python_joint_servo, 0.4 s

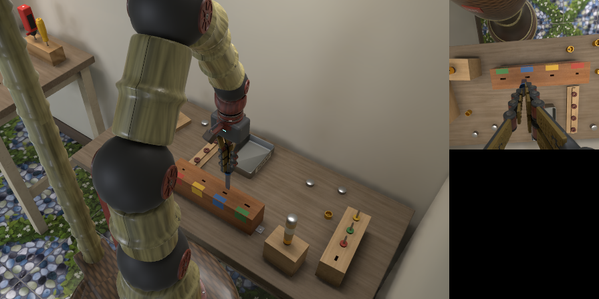R joints -30 -1 32 114 -1 35 19, 397 212 1008, 0 -1 -100, -21 98 -1, 4. Torso joints 276. Camera -124 -368 1871, 46 53 -72, 76 -65 1
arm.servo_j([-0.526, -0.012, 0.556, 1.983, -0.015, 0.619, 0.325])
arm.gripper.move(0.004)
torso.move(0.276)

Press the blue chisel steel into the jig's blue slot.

arm.servo_j([-0.541, -0.011, 0.559, 1.983, 0.000, 0.610, 0.293])
arm.gripper.move(0.000)
